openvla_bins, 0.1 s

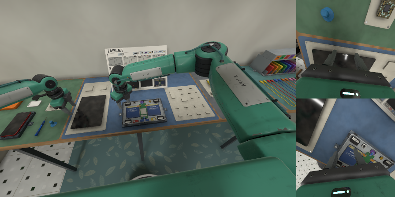R -143 32 658, -4 66 75, 62 -58 53, 52. L -464 63 671, 8 66 74, -13 -73 67, 60. Base. Camera 571, 0 -67 -74

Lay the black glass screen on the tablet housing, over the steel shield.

109 128 131 128 107 107 142 128 128 128 128 128 128 138 128 128 128
